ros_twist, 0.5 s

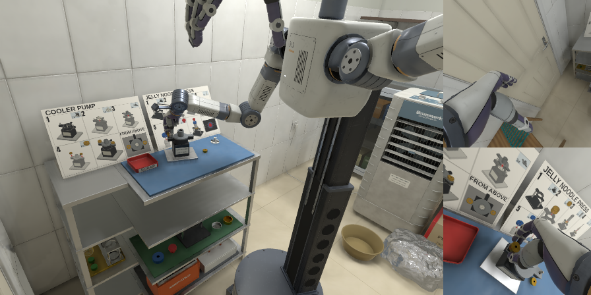R 513 -389 140, 0 0 -100, 27 -96 0, 25, tips 17 26 124, 24 66 125, 7 67 125, -9 40 60, -21 40 54. L 442 401 646, 0 0 -100, -100 0 0, 96, tips 15 12 123, 21 -106 124, 4 -106 125, -13 -107 122, -28 -104 102. Camera 548 763 676, -22 -86 -47, -97 22 6

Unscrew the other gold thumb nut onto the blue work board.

right_twist: {linear: {x: 0.001, y: 0.002, z: 0.002}, angular: {x: 0.00, y: 0.00, z: -1.26}}
right_gripper: {position: 0.004}
right_thumb: {thumb_x: 0.000, thumb_y: 0.038, thumb_z: -0.009}
right_index: {index_x: -0.002, index_y: -0.016, index_z: -0.004}
right_middle: {middle_x: -0.002, middle_y: -0.018, middle_z: -0.006}
right_ring: {ring_x: -0.001, ring_y: -0.001, ring_z: 0.003}
right_little: {little_x: 0.001, little_y: 0.000, little_z: 0.002}
left_twist: {linear: {x: 0.000, y: 0.001, z: 0.000}, angular: {x: 0.00, y: 0.00, z: 0.00}}
left_gripper: {position: 0.096}
left_thumb: {thumb_x: 0.000, thumb_y: 0.000, thumb_z: 0.000}
left_index: {index_x: 0.000, index_y: 0.000, index_z: 0.000}
left_middle: {middle_x: 0.000, middle_y: 0.000, middle_z: 0.000}
left_ring: {ring_x: 0.000, ring_y: 0.000, ring_z: 0.000}
left_little: {little_x: 0.000, little_y: 0.000, little_z: 0.000}
